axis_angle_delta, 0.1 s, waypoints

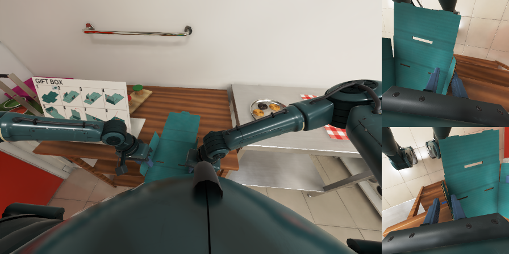R 307 8 848, 1 25 -97, 7 97 25, 28. L 319 209 848, -1 -20 -98, 8 98 -20, 28. Base. Head 5 50. Camera 106 7 1357, 64 6 -77, 9 -100 0

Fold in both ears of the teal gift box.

right position: -1.3 0.2 0.0; rotation: -0.93 0.22 0.30 1.7
left position: -1.2 0.1 -0.1; rotation: 0.24 0.97 -0.03 0.2
base: 0.0 0.1 0.0
head: 0.0 -0.5
